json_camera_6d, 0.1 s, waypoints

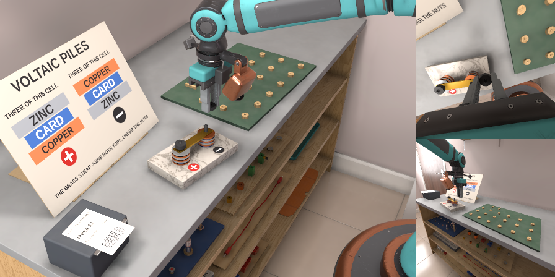R 6 -86 1241, -1 80 60, 63 -46 63, 25. Camera 775, 1 -81 -59
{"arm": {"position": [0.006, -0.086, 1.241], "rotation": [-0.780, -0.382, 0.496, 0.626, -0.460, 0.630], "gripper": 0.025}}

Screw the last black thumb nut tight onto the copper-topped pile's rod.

{"arm": {"position": [-0.006, -0.053, 1.202], "rotation": [-0.824, -0.340, 0.454, 0.567, -0.480, 0.670], "gripper": 0.000}}
